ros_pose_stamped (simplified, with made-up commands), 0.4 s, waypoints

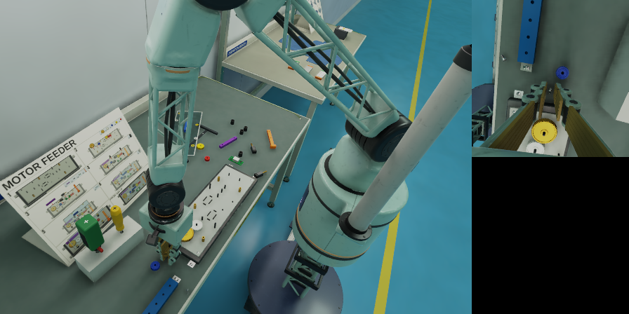R 429 459 828, 0 0 -100, 100 3 0, 17. Base. Camera 120 810 1705, 28 -68 -68, -86 -49 13
pose: {position: {x: 0.4292, y: 0.4590, z: 0.8276}, orientation: {x: -0.695, y: -0.719, z: -0.001, w: 0.001}}
gripper: {position: 0.0170}
base: {forward: 0.0000, left: 0.0000, turn_left: 0.000}

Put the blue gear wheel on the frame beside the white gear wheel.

pose: {position: {x: 0.4424, y: 0.4883, z: 0.8661}, orientation: {x: -0.696, y: -0.718, z: -0.001, w: 0.001}}
gripper: {position: 0.0380}
